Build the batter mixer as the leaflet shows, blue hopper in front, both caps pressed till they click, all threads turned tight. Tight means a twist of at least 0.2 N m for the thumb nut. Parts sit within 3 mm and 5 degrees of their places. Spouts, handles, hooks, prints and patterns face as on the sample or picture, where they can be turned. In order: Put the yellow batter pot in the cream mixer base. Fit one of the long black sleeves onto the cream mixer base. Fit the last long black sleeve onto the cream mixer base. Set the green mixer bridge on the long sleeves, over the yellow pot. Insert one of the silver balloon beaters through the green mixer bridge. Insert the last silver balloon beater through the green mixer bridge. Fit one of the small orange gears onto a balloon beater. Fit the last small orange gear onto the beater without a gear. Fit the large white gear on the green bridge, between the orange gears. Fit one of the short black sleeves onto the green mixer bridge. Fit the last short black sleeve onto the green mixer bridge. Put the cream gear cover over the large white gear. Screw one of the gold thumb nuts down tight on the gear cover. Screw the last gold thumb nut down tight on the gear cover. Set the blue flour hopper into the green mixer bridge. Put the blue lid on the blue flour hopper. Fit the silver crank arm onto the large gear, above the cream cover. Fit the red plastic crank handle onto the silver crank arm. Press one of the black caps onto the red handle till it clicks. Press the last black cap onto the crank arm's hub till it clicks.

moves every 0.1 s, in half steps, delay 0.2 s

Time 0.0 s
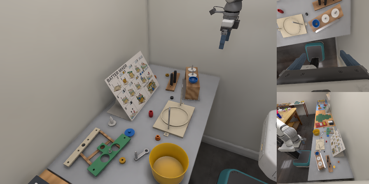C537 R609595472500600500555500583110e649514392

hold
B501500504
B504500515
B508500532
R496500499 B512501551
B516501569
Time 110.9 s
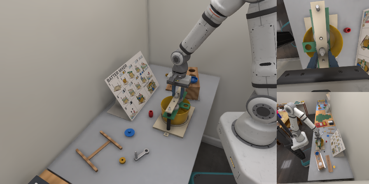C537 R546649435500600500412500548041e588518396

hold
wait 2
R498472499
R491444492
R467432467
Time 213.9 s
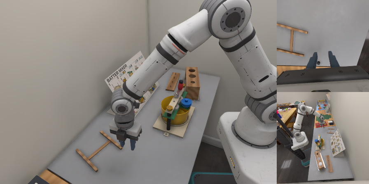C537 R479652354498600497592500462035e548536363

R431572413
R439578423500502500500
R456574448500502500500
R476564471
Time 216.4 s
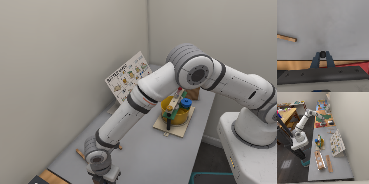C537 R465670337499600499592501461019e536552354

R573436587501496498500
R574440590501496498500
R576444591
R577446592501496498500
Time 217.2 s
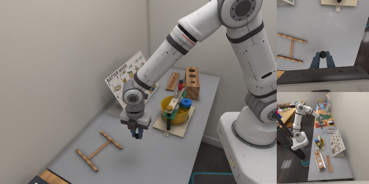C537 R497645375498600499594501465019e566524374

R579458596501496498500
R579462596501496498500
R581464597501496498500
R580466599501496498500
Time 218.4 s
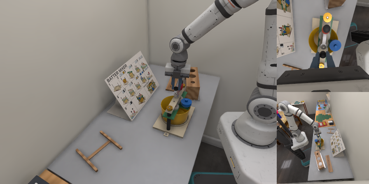C537 R544635431499600499596501471019e597514387

R501510503
hold
hold
R500498500
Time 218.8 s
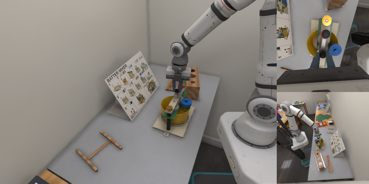C537 R544637432499600499596500471019e595514389

hold
R500504500
R500508500
R500510500
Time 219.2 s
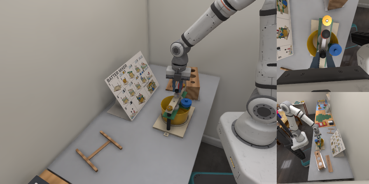C537 R544638432499600499596501471019e595514389

R500510500
R501512498
R501512498
R500512500
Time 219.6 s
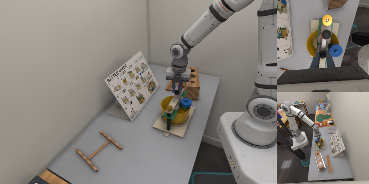C537 R544639432499600499596501471019e594515390

R500512500
R500510500
hold
hold
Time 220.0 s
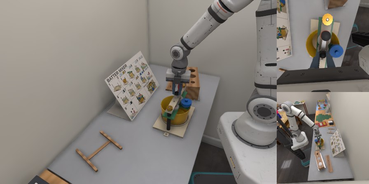C537 R544641431499600499596501471019e593515391

hold
R500516500
R500522500
R500522500
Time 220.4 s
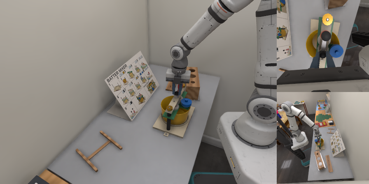C537 R544641431499600499596501471019e593515391

hold
hold
R500512500
R501502498500500500510
R501500498
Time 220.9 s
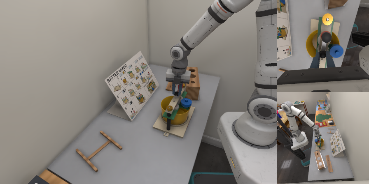C537 R544641431499600499596501471019e593515391

hold
R500498500
R499494502
R499476502
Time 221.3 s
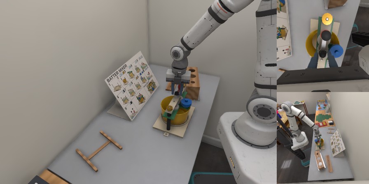C537 R544641431499600499596501471029e593515390

R500454500
R500430500
R500416500501500498531
R500424500
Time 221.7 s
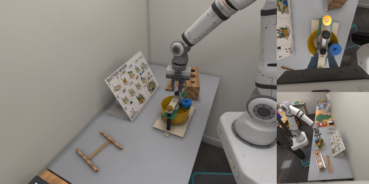C537 R544632431499600500596501471029e598513386

R500444500
R500472500
R500492500
R500500500
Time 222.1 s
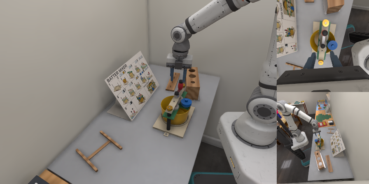C537 R544620431499600500596501471054e604512381

hold
hold
hold
hold
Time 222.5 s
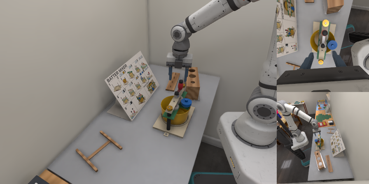C537 R544619431500600500596500471060e604512381

hold
hold
hold
hold
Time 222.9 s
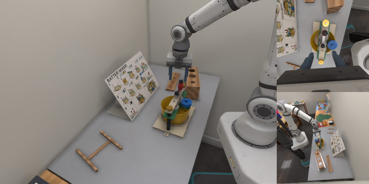C537 R544620431500600500596500471060e604512381

done
